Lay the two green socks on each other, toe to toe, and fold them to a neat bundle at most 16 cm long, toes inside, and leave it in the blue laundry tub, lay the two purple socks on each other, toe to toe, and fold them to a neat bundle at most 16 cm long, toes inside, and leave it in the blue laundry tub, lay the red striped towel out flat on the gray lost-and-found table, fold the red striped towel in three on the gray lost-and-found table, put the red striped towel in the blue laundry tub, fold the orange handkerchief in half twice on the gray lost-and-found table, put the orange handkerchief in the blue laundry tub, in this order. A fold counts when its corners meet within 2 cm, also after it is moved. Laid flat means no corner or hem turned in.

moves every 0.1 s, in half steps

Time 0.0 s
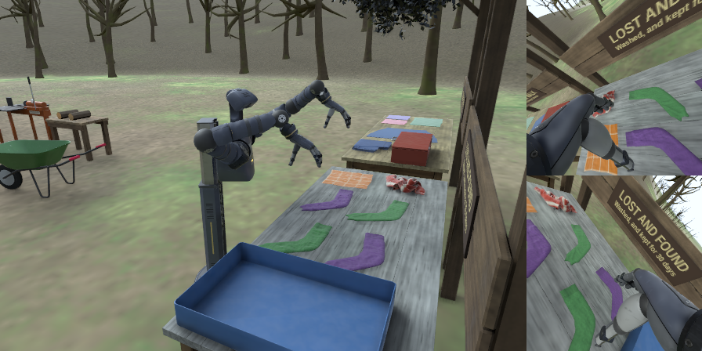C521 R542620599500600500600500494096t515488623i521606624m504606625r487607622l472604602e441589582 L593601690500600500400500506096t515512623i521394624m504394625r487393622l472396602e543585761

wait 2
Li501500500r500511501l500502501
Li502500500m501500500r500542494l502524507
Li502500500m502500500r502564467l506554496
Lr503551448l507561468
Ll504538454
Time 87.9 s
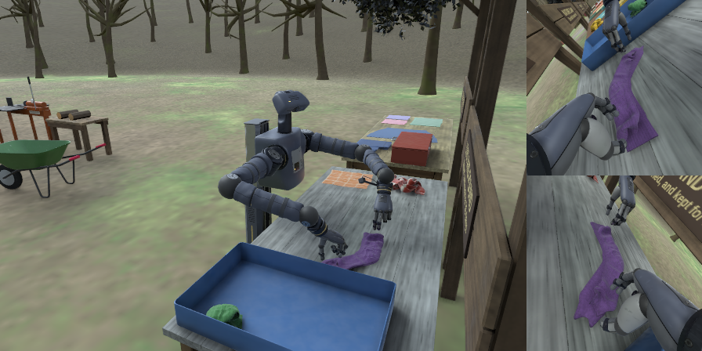C521 R561695537501600500595498531057t515511625i524583626m506583626r490540566l478539559e467626551 L623691592499600498534502594044t515483624i524424625m507423625r490460566l479460559e632639694

R503552516500492500500 L523480544
R502546514500492500500 L527476554
R501534508 L526476556
R500524504 L526476556
R500516500t500506500i500497500m500496500 L526476556
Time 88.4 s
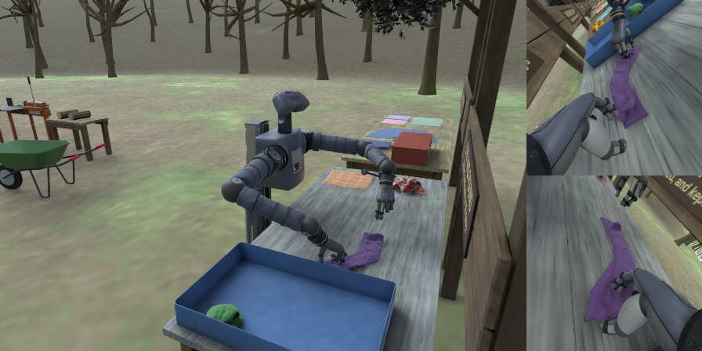C521 R562705539502600500594498535059t515510624i524584626m506583625r490540566l478539559e469629550 L630685606500600498534502594044t515483624i524424625m507423625r490460566l479460559e636636708

R500512500i500496500m500495500 L526476556e510486550
R501512502t500506500i500495500 L527478554e509482551
R501512502t500505500i500495500m500495500 L529478553
R500512500i500495500m500495500 L527476554
R503512501t500504500i500495500 L527476554
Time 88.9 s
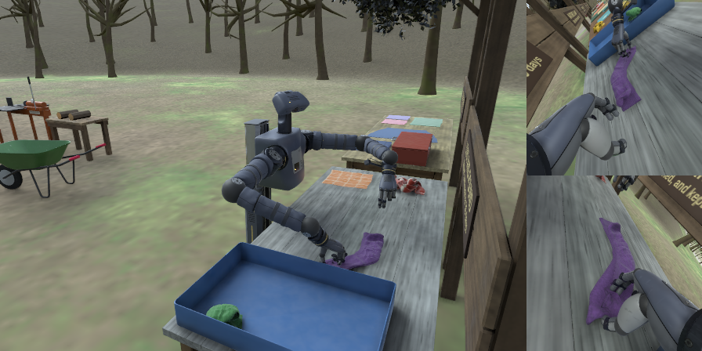C521 R563705540503600501594497535048t515516624i524579625m506578625r490540566l478539559e470630550 L637678622499600498534502594044t515483624i524424625m507423625r490460566l479460559e638633723

Rt500504500i500495500m500496500 L526476552
R501512502t500504500i500495500m500496501 L526478550
R503512501t500504500i500495500m500496501 L524480546
R503512501t500504500i500495500m500496501 L518484536
R500512500t500504500i500495500m500496500 L511490521
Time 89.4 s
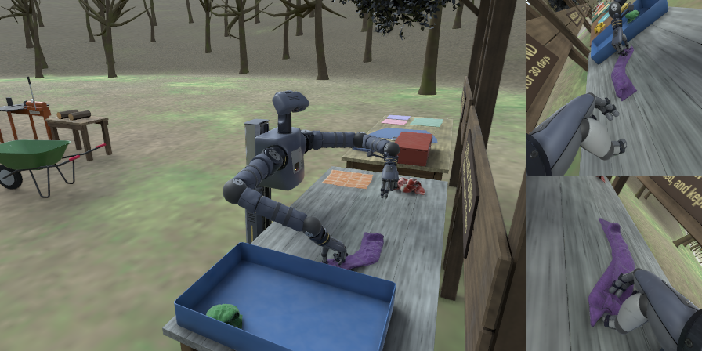C521 R564705540503600500594497535038t515520624i524574625m506573625r490540566l478539559e471631549 L643673635499600498534502594044t515483624i524424625m507423625r490460566l479460559e638631735

R500512500t500504500i500495500m500495500 L506496508
R500512500t500504500i500495500
R501512502t500504500i500495500m500496500
R501512502t500504500i500495500m500496500
R500512500t500505500i500495500m500496501
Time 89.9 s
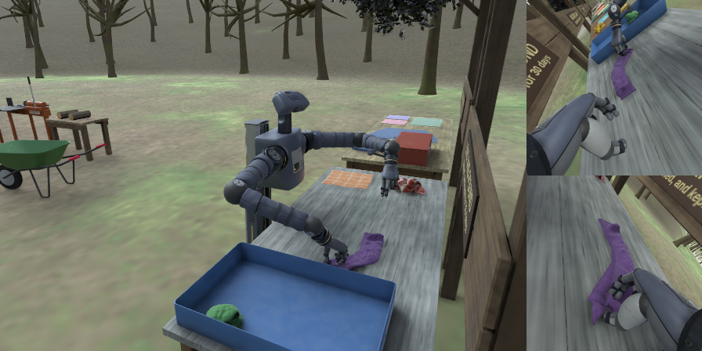C521 R566705541503600500594497535026t515525624i524567625m506566625r490540566l478539559e471631549 L644672637499600498534502594044t515483624i524424625m507423625r490460566l479460559e638631736

R500512500t500505500i500495500m500496501
R500512500t500505500i500495500m500496501
R500512500t500505500i500495500m500495500
R500512500t500505500i500495500m500495500
R501512502t500505500i500495500m500495500
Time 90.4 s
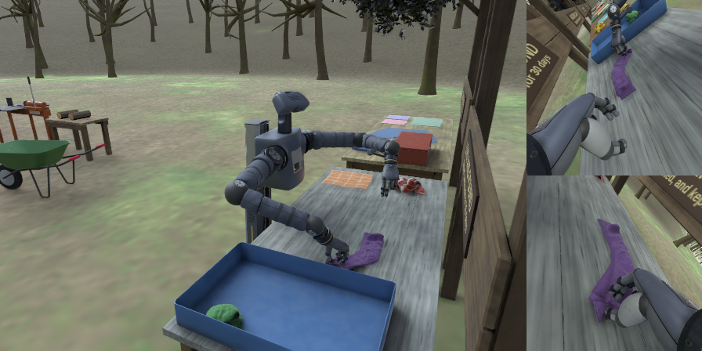C521 R567705541503600501594497535015t515531625i524561625m506561625r490540566l478539559e472632549 L644672637499600498534502594044t515483624i524424625m507423625r490460566l479460559e638631736

R501512502t500506500i500495500m500496500
R500512500t500506499i500495500m500496500
R500512500t500507499i500495500m500496500
R500512500t500507499i500499500m500496500
Rt500503499m500495500
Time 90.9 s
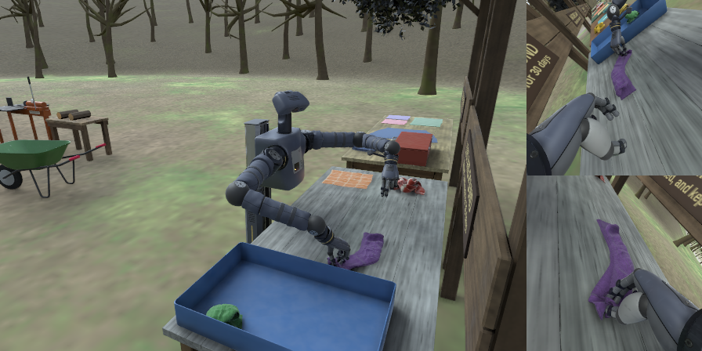C521 R568705542503600500594497535005t515535625i524555626m506555625r490540566l478539559e473633548 L644672637499600498534502594044t515483624i524424625m507423625r490460566l479460559e638631736

Rm500495500
Rt501512496i499495498m500497498
Rt503527490i498488496m499491495r500501498l501501498
Rt505540481i496482492m499485491r500500497
R496512500t505542478i495481491m499483490l501500497
Rm500483490r500500497l500500498
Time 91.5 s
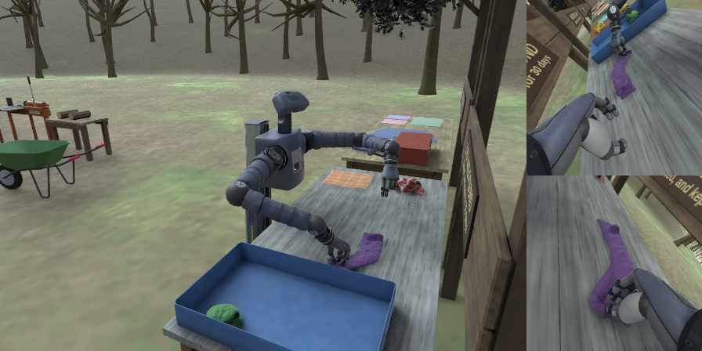C521 R568705542502600500594498535001t514537625i525552625m504553624r490540563l479539557e473633548 L644672637499600498534502594044t515483624i524424625m507423625r490460566l479460559e638631736

Rr500500497l500500498
Ri494484493r500500497l500500498 L501500497
Ri493485493r500500497l501501498 Le501490497
Ri495484492l501501498e503496497 L501500497
Ri499482491r500501497l500501498
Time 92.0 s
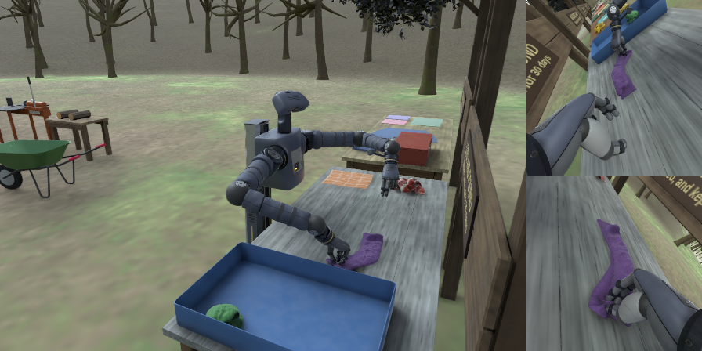C521 R568705542502600500594498535001t514537625i524551625m505553624r490540559l479541553e474632548 L644671636499600498534502594044t515483624i524424625m507423625r490460566l479460559e638630736

Rl500500498
Ri495484492l500501498
Rr500501499
R499510498l500501499
R501502502501498502500r499501499
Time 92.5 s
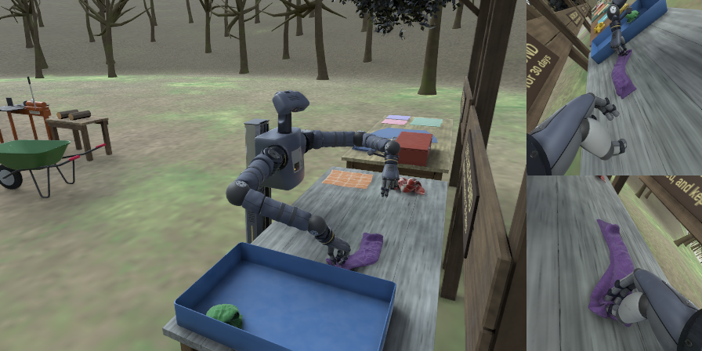C521 R568705542502600500594498535000t514537625i526551624m505553624r490542557l478542551e474632548 L644672636499600498534502594044t515483624i524424625m507423625r490460566l479460559e638630736

R505490507501496502500r499501499
R516468513500494500500
R523448518500492500500r500501499 L500500500
R530440524500490500500
R533442527500488500500r500501500
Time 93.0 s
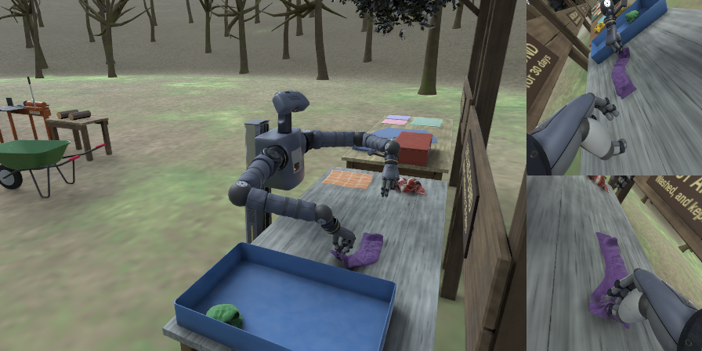C521 R574694547502600501591498542000t514537625i526550624m505553624r490543556l478542551e476632547 L644672636499600498534502594044t515483624i524424625m507423625r490460566l479460559e638630736

R537448530500486500500
R542452532500486500500
R545456535500484500500
R546462537500484500500
R550472540500484500500e556504489
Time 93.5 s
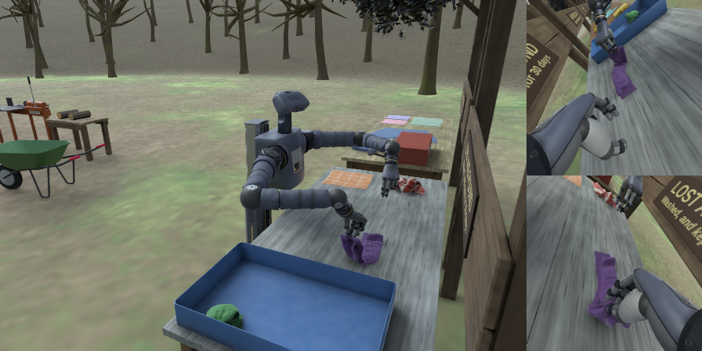C521 R586682556501600501583498555000t514538625i526550624m505553624r490543556l478542551e487635544 L644672636499600498534502594044t515483624i524424625m507423625r490460566l479460559e638630736

R553480543500482500500e563504490
R553492543500480500500e565514494
R553506543500482500500
R552522541500482500500
R549532538500482500500
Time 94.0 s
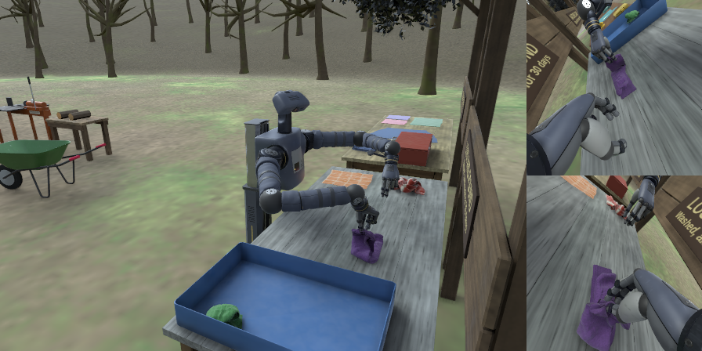C521 R601684568501600501572499569000t515538625i526551624m505553624r490543556l478542551e505639543 L644672636499600498534502594044t515483624i524424625m507423625r490460566l479460559e638630736

R547538539502484499500
R547540539501484497500
R544544536499484498500
R540546533500486500500
R537548532500486500500
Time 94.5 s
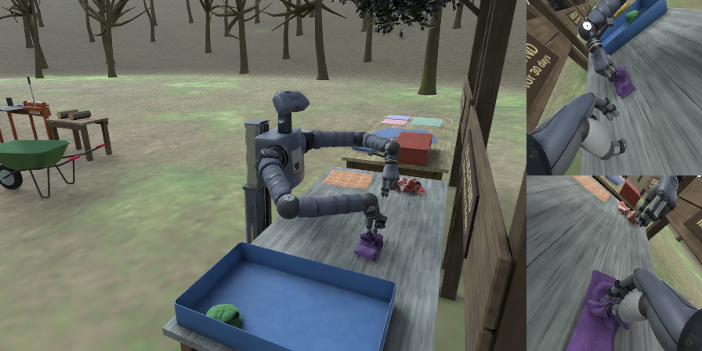C521 R613696578501600502561498579000t515538625i526551624m505553624r490543556l478542551e521646547 L644672636499600498534502594044t515483624i524424625m507423625r490460566l479460559e638630736

R533546527500488500500e544518516
R524536520500492500500
R516522513499494498500t505539479i493486493m500484491
R507510506t504528487i495492496m500491495r500499502l500499501
R501504502t501505496i497505499m501505499r500499504l501499503
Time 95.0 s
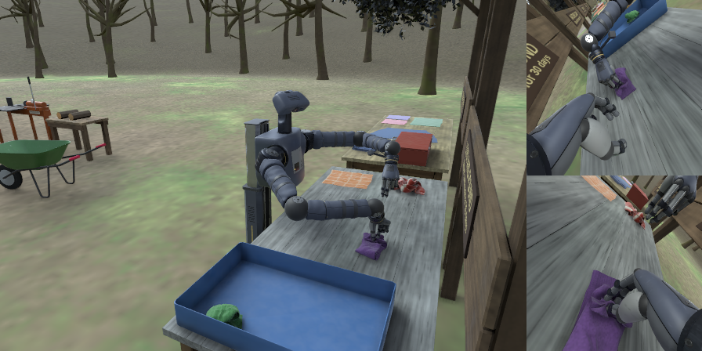C521 R618703582501600502556498583000t515538625i526552625m505553624r490542557l478541551e529650550 L644672636499600498534502594044t515483624i524424625m507423625r490460566l479460559e638630736

Rt500488500i497516501m501515501r500498508l501497506
Rt500484500i499517500m502516501r500499505l501498507
Rt500483501i498515501m501514502
Rt500488500i499506500m500505500r500500502
Rt500492500i500501500m499500500r500500502l500500501
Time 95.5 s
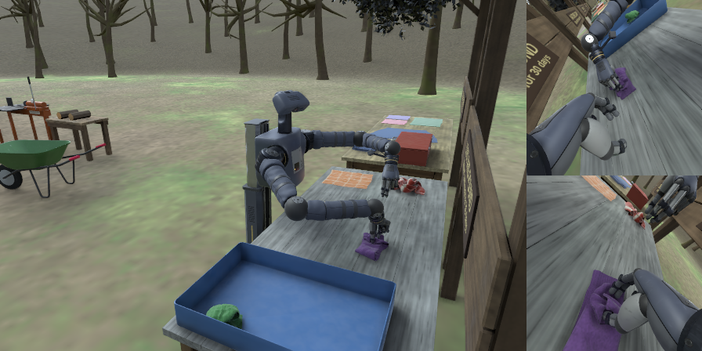C521 R618703582501600502556498583034t515521624i523571625m506571625r490541564l479539559e529650550 L644672636499600498534502594044t515483624i524424625m507423625r490460566l479460559e638630736

Ri501498500m500498500r500500502l500500501
Rt500498500
Rt500501500r500499501
hold
Rt500502500
Rt500503500
Rt500503500
Rt500503501
Rt500503501
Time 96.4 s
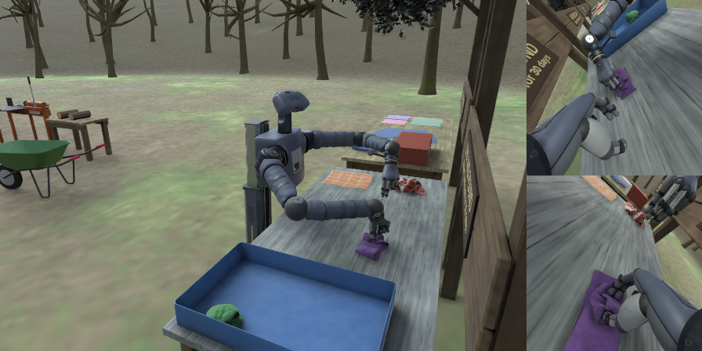C521 R618703582501600502556498583032t515522624i524569625m506569625r490540566l479539560e529650550 L644672636499600498534502594044t515483624i524424625m507423625r490460566l479460559e638630736

hold
Rt500503500
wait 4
Rt499500499
R501500502
R502500506
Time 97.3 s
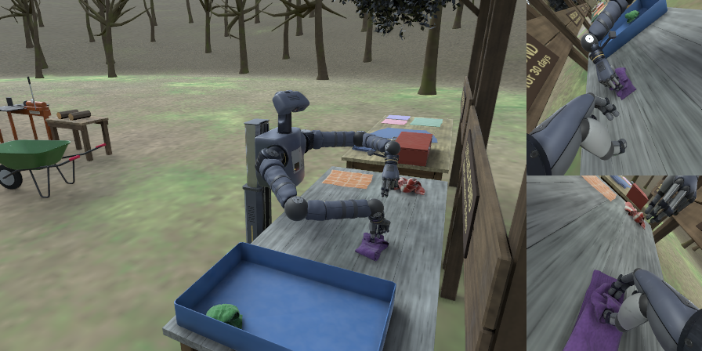C521 R618703582501600502556498583029t515525624i524569625m506569625r490540566l479539560e529650550 L644672636499600498534502594044t515483624i524424625m507423625r490460566l479460559e638630736

R505500511
R510498519
R514494527
R511482526
R508470518t501495500i500505500m500505500
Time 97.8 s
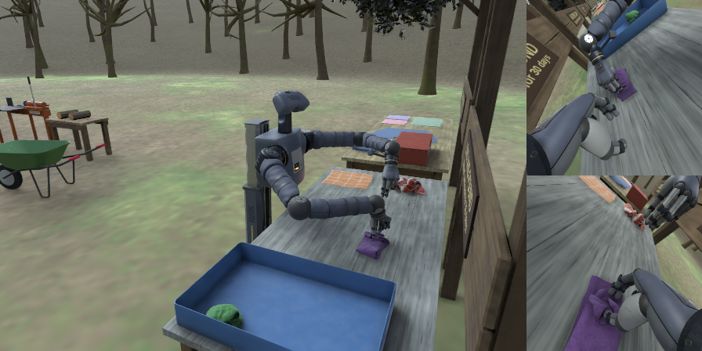C521 R620701587501600502556498583029t514525624i524569625m506569625r490540566l479539560e532650551 L644672636499600498534502594044t515483624i524424625m507423625r490460566l479460559e638630736

R499462498500502500500t501489500i500510500m500510500
R491460478
R480472454500504500500
R473486437500508500500e462484483
R468496425500508500500e456486484
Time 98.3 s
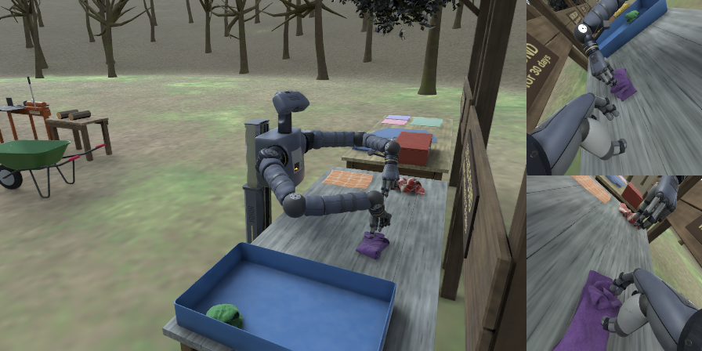C521 R616693577501600501560498580050t515514624i524579625m507579625r490540566l479539560e527646548 L644672636499600498534502594044t515483624i524424625m507423625r490460566l479460559e638630736

R466498421500508500500e458492488
R465502423501508502500e461496490
R468502429500508500500e466492491
R477500447500506500500e478496494
R485500465e486496497
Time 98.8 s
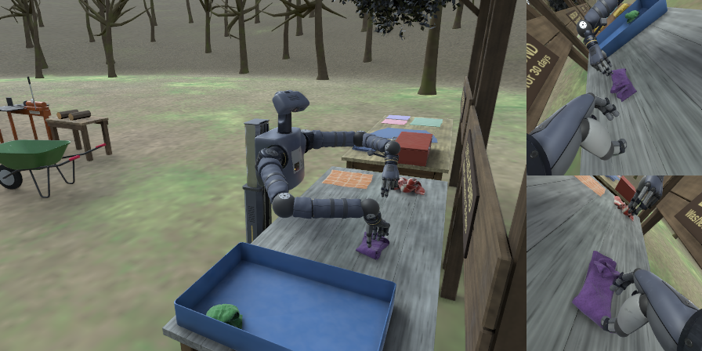C521 R608693559501600502565498576050t515514624i524579625m507579625r490540566l479539560e517644545 L644672636499600498534502594044t515483624i524424625m507423625r490460566l479460559e638630736

R493500483e497498499
hold
hold
hold
R500514500500502500500
R497528499
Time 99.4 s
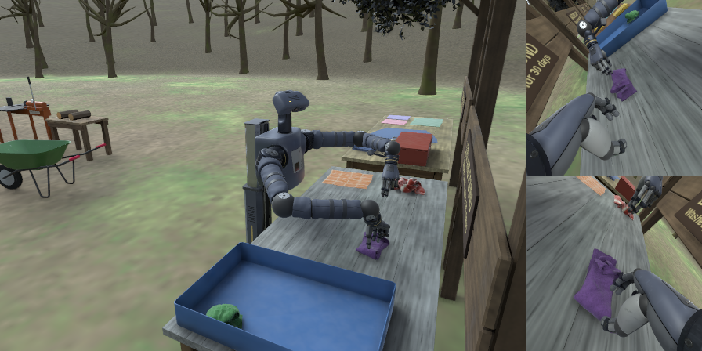C521 R608694557501600502565498576050t515514624i524579625m506579625r490540566l479539560e516644545 L644672636499600498534502594044t515483624i524424625m507423625r490460566l479460559e638630736

R495542498500500500500
R496548495
R497542497
R498530501
R498520501
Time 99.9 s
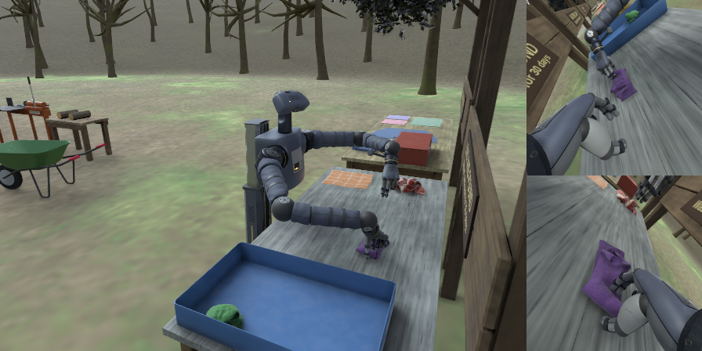C521 R607705557501600502566498575049t515514624i524579625m506579625r490540566l479539560e516648546 L644672636499600498534502594044t515483624i524424625m507423625r490460566l479460559e638630736

R500516500t500505500i500496500m500496500
R501516502t500506500i500495500m500496500
R501516502m500496500
R500516500t500504501i500496501m500496501
R500516500t500503501i500497501m500497501
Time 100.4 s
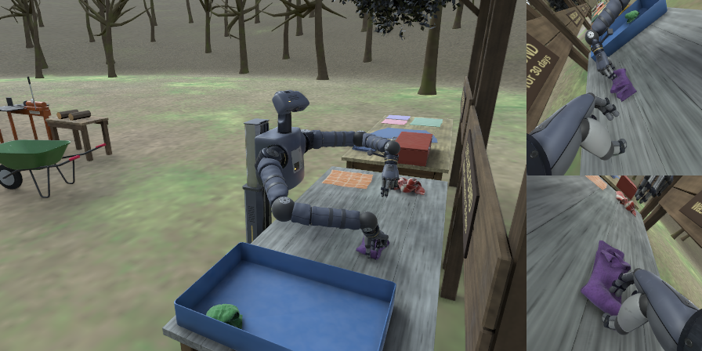C521 R608705558502600503565497576039t516520624i524574625m507574624r490540566l479539560e516649547 L644672637499600498534502594044t515483624i524424625m507423625r490460566l479460559e638630736

R500516500t499503500i500496501m500496501
R500516500t499505499i500495500m500496500
R501516502t500506499i500495500m500496500
R501516502t500504500i500495500m500496500
R500516500t500503500i500495500m500496500
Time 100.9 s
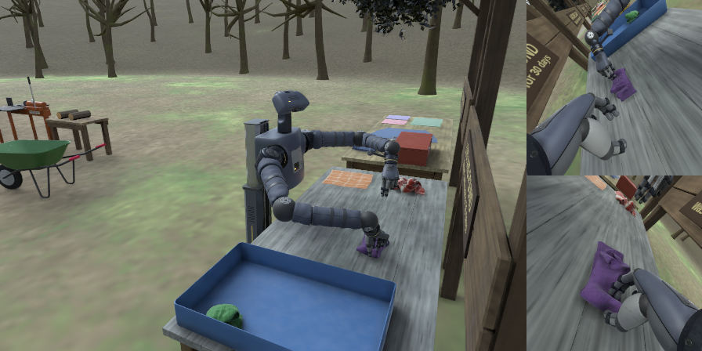C521 R609705559502600503565496575026t515526624i524567625m507567625r490540566l479539560e517649547 L644672637499600498534502594044t515483624i524424625m507423625r490460566l479460559e638630736

R500516500t500503500m500496501
R500516500t500504500i499496500
R500516500t500504500i499496500m500496500
R500516500t500504500i500496500m500496500
R500516500t500505500i500496500m500496500
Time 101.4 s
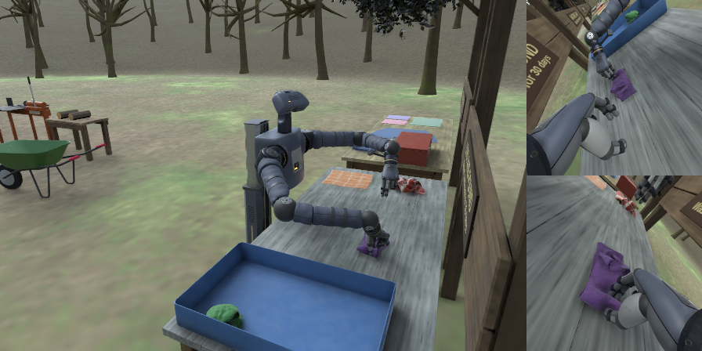C521 R610705560502600502565497576017t514530624i524562625m507562625r490540566l479539560e518649547 L644672637499600498534502594044t515483624i524424625m507423625r490460566l479460559e638630736

R500516500i500496501m500496501
R500516500t501505500m500496501
R500518500t501506500i500496501m500496501
R500518500t501506500i500494500m500495500
R500518500t501508499i500494500m500495500
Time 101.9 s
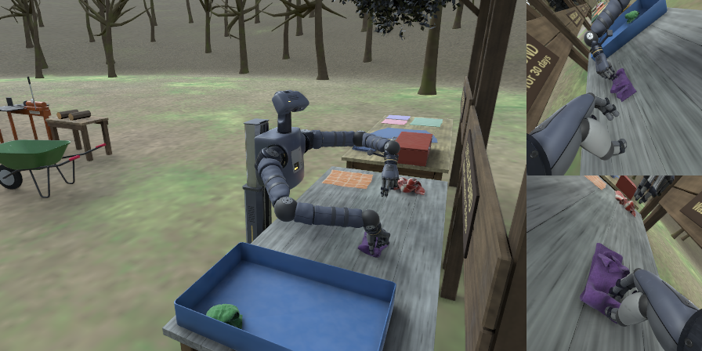C521 R611704561502600502566497575008t514532626i524556626m507556625r490540566l479539560e519649547 L644671637499600498534502594044t515483624i524424625m507423625r490460566l479460559e638630736

R500518500t501503499i500499499m500494500
Rm500494500
Rm499494499
Rt501514497i499495499m499496498
R495518498t503528490i497488496m499491494r500501498l500501498
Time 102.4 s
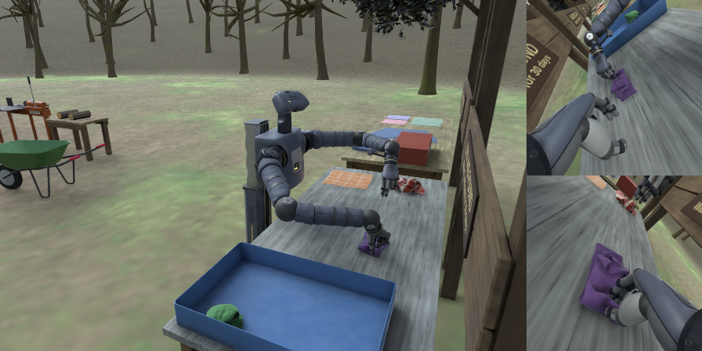C521 R611705561502600502565497576006t514531625i524554625m506551625r490540566l479539560e520650547 L644672637499600498534502594044t515483624i524424625m507423625r490460566l479460559e638630736

Rt505541481i495482492m498485490r500500497l501500497
R497518497t506543478i495481491m498483489r500500497l501500497
Rr500500497l501501497
Rm497482489r500500497l501500497
R497512499r500500497l500500498
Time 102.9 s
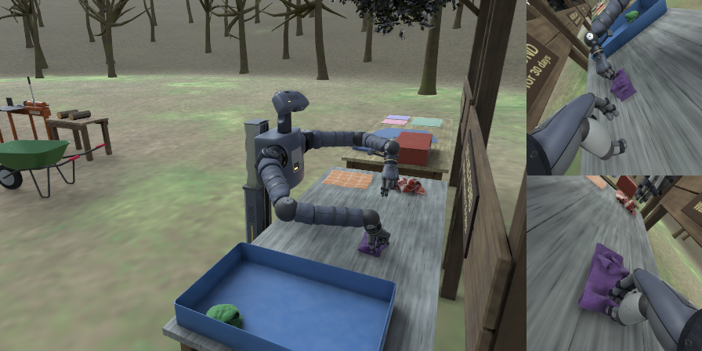C521 R611705561502600502565497576002t513534625i523551625m506551625r490540561l479540555e519650547 L644671637499600498534502594044t515483624i524424625m507423625r490460566l479460559e638630736

R499504503i495482491r500500497l500500498
R501486508i495481491r500501497l500500498
R505464517498498501500t507543478l500501498e507480495
R511448526500496500500m497481489r500501498l500501498
R513442531500496500500
